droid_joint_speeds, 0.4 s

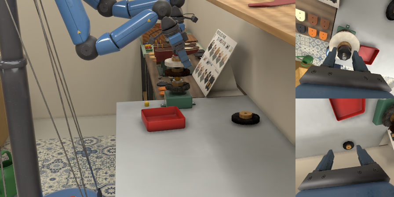R joints 16 10 112 2 -99 -4, 539 -344 273, 38 -8 -92, 20 98 0, 72. L joints -30 44 57 0 -101 -155, 598 -87 264, 0 0 -100, -9 -100 0, 50. Torso joints 831. Base. Camera -56 -1913 682, 25 91 -32, 96 -28 -4

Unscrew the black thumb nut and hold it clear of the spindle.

[0.00, 0.00, 0.00, 0.00, 0.00, 0.00, 0.23, 0.00, 0.00, 0.00, 0.00, 0.00, 0.00, 0.89, 0.000, 0.000, 0.000, 0.000]
